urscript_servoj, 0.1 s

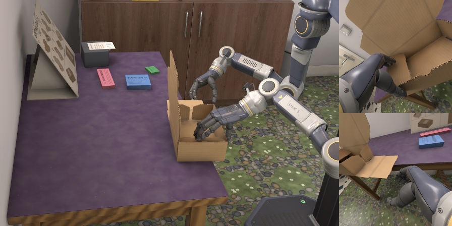R joints 73 11 -32 90 64 -87 -14, 433 -286 -13, 7 77 -64, 100 -9 0, 60, tips 15 9 124, 21 84 125, 4 84 126, -13 85 121, -28 87 109. L joints 39 56 -92 109 6 -80 66, 526 96 67, 30 6 -95, -95 3 -30, 94, tips 15 8 124, 21 -101 126, 4 -102 125, -12 -102 121, -28 -100 105. Torso joints 498. Base. Camera 968 1250 876, -21 -83 -51, -98 21 7
servoj([1.2813, 0.1923, -0.5575, 1.5678, 1.1218, -1.5224, -0.2497]) # right
rq_move(96) # right
set_thumb([0.015, 0.009, 0.124]) # right
set_index([0.021, 0.084, 0.125]) # right
set_middle([0.004, 0.084, 0.126]) # right
set_ring([-0.013, 0.085, 0.121]) # right
set_little([-0.028, 0.087, 0.109]) # right
servoj([0.6822, 0.9789, -1.5985, 1.9108, 0.1084, -1.3907, 1.1538]) # left
rq_move(4) # left
set_thumb([0.015, 0.008, 0.124]) # left
set_index([0.021, -0.101, 0.126]) # left
set_middle([0.004, -0.102, 0.125]) # left
set_ring([-0.012, -0.102, 0.121]) # left
set_little([-0.028, -0.100, 0.105]) # left
set_torso([0.498])
set_base([0.000, 0.000, 0.0000])

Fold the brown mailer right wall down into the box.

servoj([1.2709, 0.1359, -0.5643, 1.5810, 1.0864, -1.4866, -0.2734]) # right
set_thumb([0.015, 0.010, 0.124]) # right
set_ring([-0.013, 0.084, 0.122]) # right
servoj([0.6860, 0.9764, -1.5900, 1.8877, 0.1524, -1.3847, 1.1426]) # left
rq_move(8) # left
set_middle([0.005, -0.099, 0.126]) # left
set_ring([-0.013, -0.092, 0.123]) # left
set_little([-0.028, -0.101, 0.104]) # left
